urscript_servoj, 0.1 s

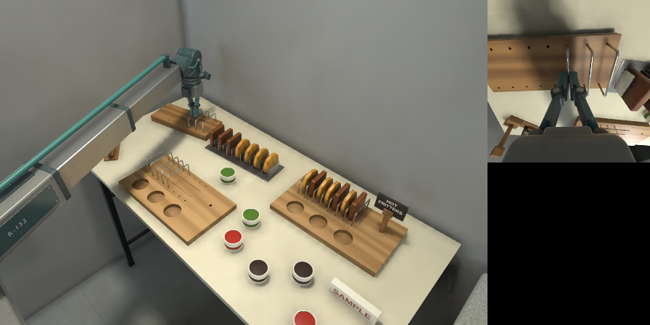R joints -20 94 252 252 0 -94 6, 955 327 853, 0 0 -100, 24 -97 0, 3. Torso joints 531. Base. Camera 224 -673 1636, 54 54 -65, 70 -71 0
servoj([-0.3474, 1.6328, 0.252, 0.252, -0.0038, -1.6340, 0.1076])
rq_move(248)
set_torso([0.531])
set_base([0.000, 0.000, 0.0000])

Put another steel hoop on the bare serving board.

servoj([-0.3474, 1.6463, 0.253, 0.253, -0.0037, -1.6474, 0.1075])
rq_move(255)
